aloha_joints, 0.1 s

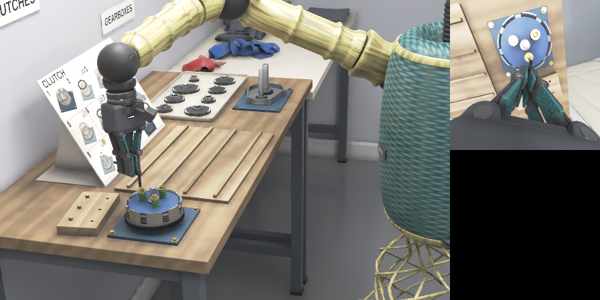R joints 116 11 70 77 122 79 -69, 806 126 125, -2 9 -100, 79 61 4, 4. Torso joints 484. Base. Camera 713 1639 793, -7 -92 -39, -100 9 -3
[2.028, 0.198, 1.220, 1.348, 2.127, 1.377, -1.200, 0.03, 0.484, 0.000, 0.000, 0.000]

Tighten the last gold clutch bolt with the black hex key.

[2.028, 0.197, 1.221, 1.346, 2.128, 1.379, -1.202, 0.00, 0.484, 0.000, 0.000, 0.001]
